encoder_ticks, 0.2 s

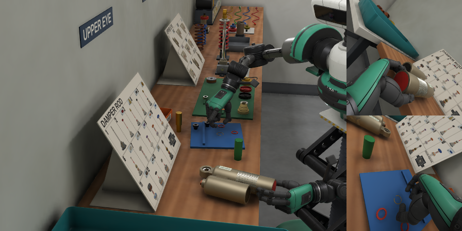R joints 53 67 -47 129 54 -65 38, 479 -172 37, 0 5 -100, 94 35 1, 19, tips 16 23 106, 17 71 107, 6 44 74, -10 40 66, -21 39 59. L joints -13 25 2 118 3 -4 109, 524 235 25, 70 -72 -4, -72 -70 0, 49, tips 15 -12 125, 25 -76 125, 8 -75 125, -10 -43 56, -22 -42 51. Torso joints 174. Base. Camera 1161 1252 767, -30 -87 -40, -94 33 0
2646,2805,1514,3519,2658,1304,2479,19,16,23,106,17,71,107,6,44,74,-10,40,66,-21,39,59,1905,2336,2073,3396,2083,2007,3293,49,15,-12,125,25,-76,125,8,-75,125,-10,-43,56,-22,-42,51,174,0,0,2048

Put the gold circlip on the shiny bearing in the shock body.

2643,2807,1514,3521,2655,1306,2481,19,16,23,106,17,71,107,6,44,74,-10,40,66,-21,39,59,1903,2338,2073,3394,2083,2011,3293,34,19,-56,112,22,-52,118,7,-57,120,-10,-43,56,-21,-41,52,174,0,0,2048
